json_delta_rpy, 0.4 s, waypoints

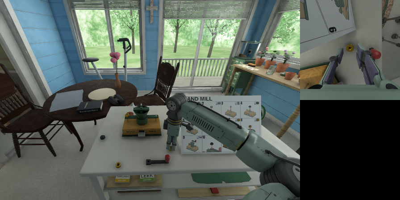R 676 -51 52, 0 0 -100, -99 12 0, 38. Base. Camera 246 11 551, 86 10 -50, 12 -99 0

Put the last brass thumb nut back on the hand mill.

{"arm": {"position": {"x": 1.5, "y": -0.1, "z": -31.6}, "rotation": {"roll": -0.1, "pitch": -0.1, "yaw": -0.2}}}
